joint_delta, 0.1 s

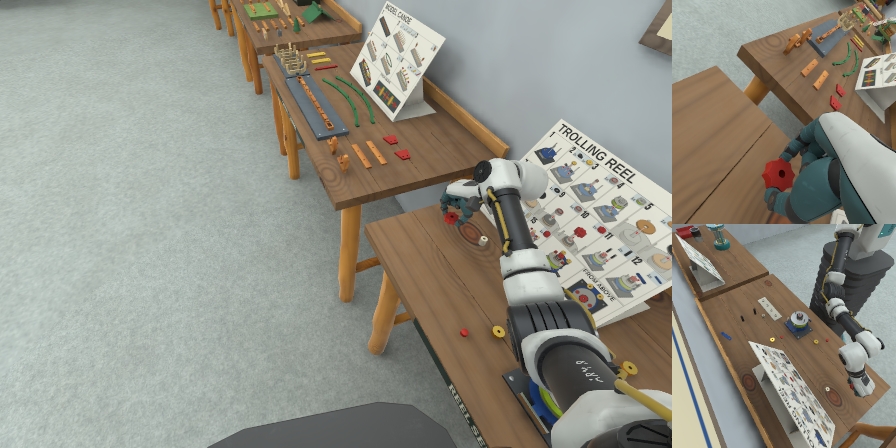R joints 31 28 69 43 -70 -33, 569 -413 933, 0 -1 -100, 93 37 0, 18, tips 15 24 124, 15 68 125, 7 45 63, -10 42 56, -22 42 51. Torso joints 456. Base. Camera 69 -19 1555, 64 -11 -76, -18 -98 0

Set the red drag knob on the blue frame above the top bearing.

R480540578585421454485t501510498i501490498m500500500r500499500l501500500 B500500500
